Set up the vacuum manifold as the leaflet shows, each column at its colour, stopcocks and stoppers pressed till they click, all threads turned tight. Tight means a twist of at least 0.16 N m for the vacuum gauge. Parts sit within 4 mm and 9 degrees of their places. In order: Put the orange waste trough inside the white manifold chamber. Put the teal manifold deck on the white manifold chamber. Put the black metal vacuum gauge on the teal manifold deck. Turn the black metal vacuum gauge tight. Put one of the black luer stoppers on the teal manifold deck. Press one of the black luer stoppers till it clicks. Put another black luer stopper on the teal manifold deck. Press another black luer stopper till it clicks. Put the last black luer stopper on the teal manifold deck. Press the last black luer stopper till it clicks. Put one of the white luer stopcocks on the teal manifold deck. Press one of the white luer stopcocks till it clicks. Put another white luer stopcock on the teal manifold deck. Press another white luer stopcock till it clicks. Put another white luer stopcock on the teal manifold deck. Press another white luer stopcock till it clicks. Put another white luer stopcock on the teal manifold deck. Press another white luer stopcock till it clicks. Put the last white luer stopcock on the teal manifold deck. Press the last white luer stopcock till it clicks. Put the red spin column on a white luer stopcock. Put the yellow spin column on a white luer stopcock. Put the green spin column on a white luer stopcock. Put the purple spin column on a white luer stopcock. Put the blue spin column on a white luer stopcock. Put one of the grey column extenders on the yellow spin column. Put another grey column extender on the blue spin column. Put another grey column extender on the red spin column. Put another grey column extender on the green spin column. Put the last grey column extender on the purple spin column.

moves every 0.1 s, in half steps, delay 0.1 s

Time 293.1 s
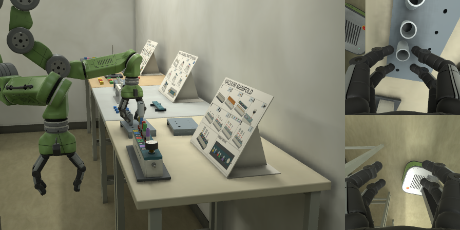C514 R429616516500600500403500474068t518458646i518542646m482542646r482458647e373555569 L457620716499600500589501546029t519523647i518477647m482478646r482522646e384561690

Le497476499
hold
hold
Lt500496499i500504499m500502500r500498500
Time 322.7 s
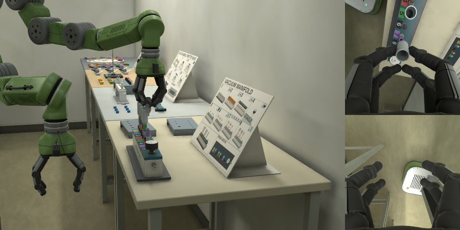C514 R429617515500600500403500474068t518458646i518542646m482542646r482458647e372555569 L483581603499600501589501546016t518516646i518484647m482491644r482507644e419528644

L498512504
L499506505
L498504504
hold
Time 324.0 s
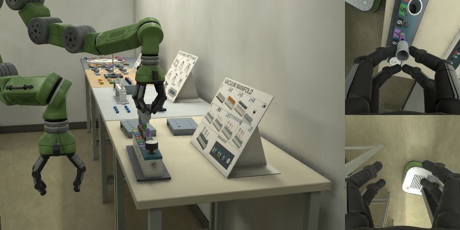C514 R429617515500600500403500474068t518458646i518542646m482542646r482458647e372555569 L483585603500600500589500546016t518516646i518484647m482491644r482507644e418530644

hold
L497508502
L494520501
L495522503
L497518502
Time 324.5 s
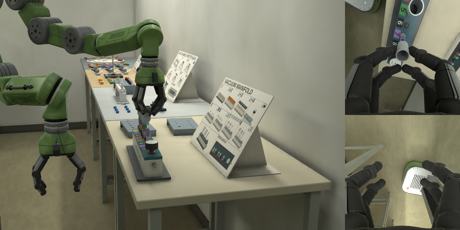C514 R429617515500600500403500474068t518458646i518542646m482542646r482458647e372555569 L483587603499600500589501546016t518516646i518484647m482491644r482507644e418532644

L498512501
L497510502
L498512504
L498512504
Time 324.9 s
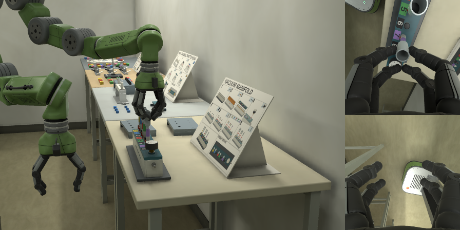C514 R429617515500600500403500474068t518458646i518542646m482542646r482458647e372555569 L483591603499600500589501546016t518516646i518484647m482491644r482507644e417533644

L498508504
hold
L497498502
hold
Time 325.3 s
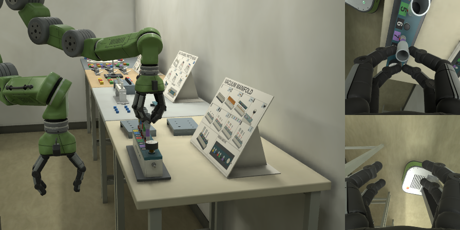C514 R429617515500600500403500474068t518458646i518542646m482542646r482458647e372555569 L483593603499600500589500546016t518516646i518484647m482491644r482507644e417534644

hold
hold
hold
Lt500496499i500506498
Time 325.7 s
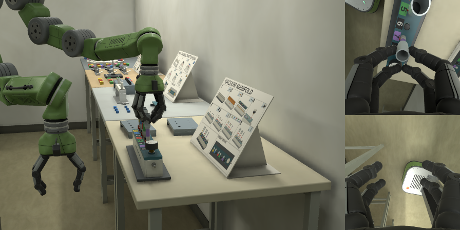C514 R429617515500600500403500474068t518458646i518542646m482542646r482458647e372555569 L483593603499600500589501546016t518516646i518484647m482491644r482507644e417534644

Lt500499500i500501500
Lt500501500i500499500m500499500r500501500
Lt500501500i500498500m500498500r500502500
Lt500502499i500498499m500497500r500503500
Lt500503499i500497499m500496500r500504500
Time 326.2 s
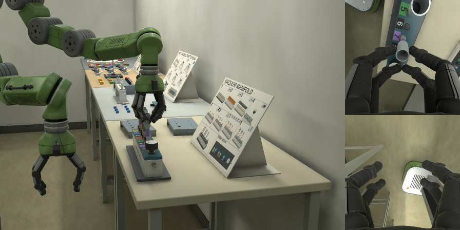C514 R429617515500600500403500474068t518458646i518542646m482542646r482458647e372555569 L483593603499600500589501546019t518517647i518482647m482490644r482507644e417534644

Lt500505500i500496500m500492501r500510501
Lm500491502r500511502
Lm500492502r500510502
Lr500506502
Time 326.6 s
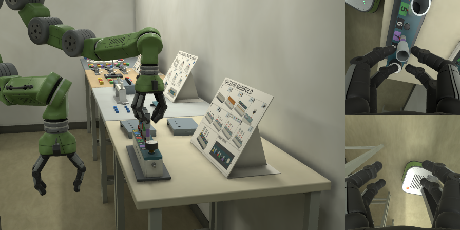C514 R429617515500600500403500474068t518458646i518542646m482542646r482458647e372555569 L483593603499600500589501546027t518522646i518479647m482484644r482515644e417534644

L497482502m500497501r500504501
L499442503m500498501r500502501
L499408503
L497400502
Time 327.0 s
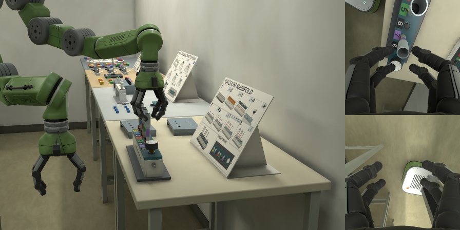C514 R429617515500600500403500474068t518458646i518542646m482542646r482458647e372555569 L483588603500600500589500546029t518523646i518478647m482479646r482522646e418532644

L495406503
L497412502
L499418503
L499426503
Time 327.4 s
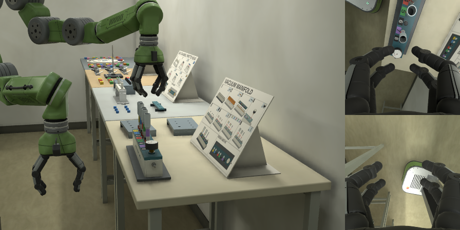C514 R429617515500600500403500474068t518458646i518542646m482542646r482458647e372555569 L483568603500600499589500546029t518523646i518478647m482478646r482522647e419522643

L498434504
L495442503
L497452502
L497464502
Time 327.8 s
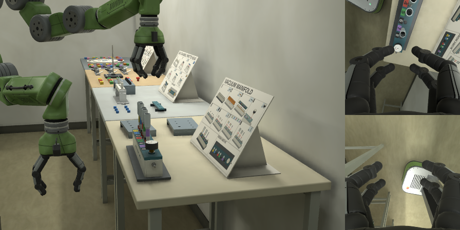C514 R429617515500600500403500474068t518458646i518542646m482542646r482458647e372555569 L483553603500600500589500546029t518523646i518478647m482478646r482522647e420512643

L498474504
hold
hold
hold
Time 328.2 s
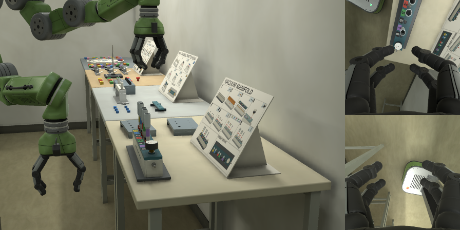C514 R429617515500600500403500474068t518458646i518542646m482542646r482458647e372555569 L483548603500600500589500546029t518523646i518478647m482478646r482522647e420508642

hold
hold
hold
hold
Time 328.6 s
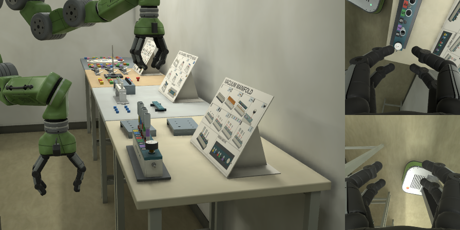C514 R429617515500600500403500474068t518458646i518542646m482542646r482458647e372555569 L483548603499600500589501546029t518523646i518478647m482478646r482522647e420508642

hold
hold
hold
hold
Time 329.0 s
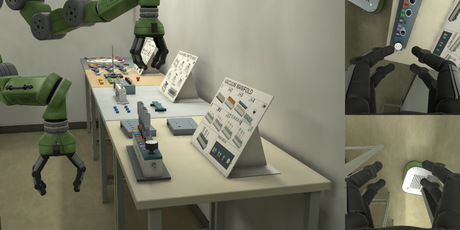C514 R429617515500600500403500474068t518458646i518542646m482542646r482458647e372555569 L483548603499600500589501546029t518523646i518478647m482478646r482522647e420508642

done
